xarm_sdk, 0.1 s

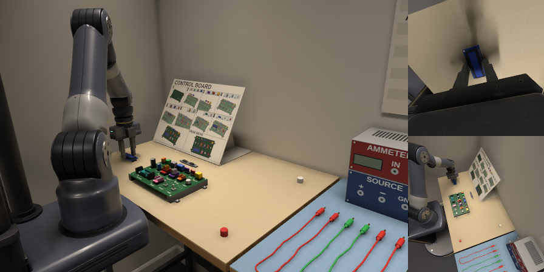R 365 349 873, -1 0 -100, 100 4 -1, 35. Base. Camera -193 -690 1315, 65 69 -32, 72 -69 -4
arm.set_servo_cartesian([364.8, 349.0, 872.7, -179.7, 0.2, 92.4])
arm.set_gripper_position(268)
base.move(0.0, 0.0, 0.0)

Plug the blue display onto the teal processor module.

arm.set_servo_cartesian([364.9, 349.0, 872.9, -179.7, -0.3, 92.4])
arm.set_gripper_position(0)
base.move(-0.1, -0.1, 0.0)
